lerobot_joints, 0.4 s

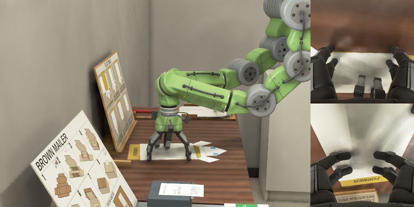R joints -31 7 42 46 34 -100 -36, 527 84 7, 14 16 -98, -14 98 13, 43, tips 18 -29 130, 18 30 131, -18 30 130, -18 -30 130. L joints -2 -5 37 73 132 132 -39, 490 180 14, 0 -1 -100, 99 14 0, 120, tips 19 68 147, 18 -68 147, -18 -68 147, -18 68 147. Torso joints 727. Base. Camera 359 1881 617, 10 -97 -24, -99 -10 0
{"right_j1.pos": -30.5, "right_j2.pos": 6.6, "right_j3.pos": 42.1, "right_j4.pos": 46.2, "right_j5.pos": 34.3, "right_j6.pos": -100.1, "right_j7.pos": -36.4, "right_grip.pos": 34, "right_thumb_x.pos": 18.5, "right_thumb_y.pos": -29.0, "right_thumb_z.pos": 130.0, "right_index_x.pos": 18.4, "right_index_y.pos": 30.1, "right_index_z.pos": 130.5, "right_middle_x.pos": -18.4, "right_middle_y.pos": 29.8, "right_middle_z.pos": 130.5, "right_ring_x.pos": -18.4, "right_ring_y.pos": -30.0, "right_ring_z.pos": 130.4, "left_j1.pos": -2.1, "left_j2.pos": -4.8, "left_j3.pos": 37.1, "left_j4.pos": 72.5, "left_j5.pos": 132.2, "left_j6.pos": 132.3, "left_j7.pos": -38.5, "left_grip.pos": 95, "left_thumb_x.pos": 18.7, "left_thumb_y.pos": 67.9, "left_thumb_z.pos": 146.7, "left_index_x.pos": 18.4, "left_index_y.pos": -68.5, "left_index_z.pos": 146.6, "left_middle_x.pos": -18.4, "left_middle_y.pos": -68.1, "left_middle_z.pos": 147.0, "left_ring_x.pos": -18.4, "left_ring_y.pos": 68.0, "left_ring_z.pos": 146.7, "t1.pos": 727.0, "forward.pos": 0.0, "left.pos": 0.0, "turn_left.pos": 0.0}

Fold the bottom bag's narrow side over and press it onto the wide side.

{"right_j1.pos": -32.2, "right_j2.pos": -2.5, "right_j3.pos": 45.1, "right_j4.pos": 54.7, "right_j5.pos": 35.9, "right_j6.pos": -103.4, "right_j7.pos": -32.9, "right_grip.pos": 37, "right_thumb_x.pos": 18.5, "right_thumb_y.pos": -32.6, "right_thumb_z.pos": 132.9, "right_index_x.pos": 18.4, "right_index_y.pos": 30.9, "right_index_z.pos": 130.3, "right_middle_x.pos": -18.4, "right_middle_y.pos": 29.9, "right_middle_z.pos": 130.4, "right_ring_x.pos": -18.4, "right_ring_y.pos": -30.1, "right_ring_z.pos": 130.3, "left_j1.pos": -2.3, "left_j2.pos": -5.1, "left_j3.pos": 37.4, "left_j4.pos": 71.4, "left_j5.pos": 132.7, "left_j6.pos": 130.9, "left_j7.pos": -37.3, "left_grip.pos": 96, "left_thumb_x.pos": 18.9, "left_thumb_y.pos": 68.3, "left_thumb_z.pos": 147.0, "left_index_x.pos": 18.4, "left_index_y.pos": -68.4, "left_index_z.pos": 146.6, "left_middle_x.pos": -18.4, "left_middle_y.pos": -61.3, "left_middle_z.pos": 148.0, "left_ring_x.pos": -18.4, "left_ring_y.pos": 65.6, "left_ring_z.pos": 147.7, "t1.pos": 725.5, "forward.pos": 0.0, "left.pos": -0.1, "turn_left.pos": 0.0}
